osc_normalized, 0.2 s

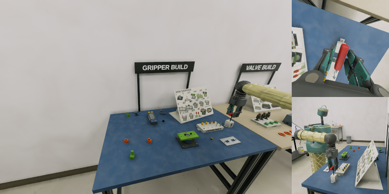R 801 -738 122, -1 0 -100, -99 -17 1, 36. Base. Camera 143 -7 560, 92 -3 -39, -3 -100 0

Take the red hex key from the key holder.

[0.000, 0.002, 0.001, 0.000, 0.000, 0.000, 0.95, 0.000, 0.000, 0.000]
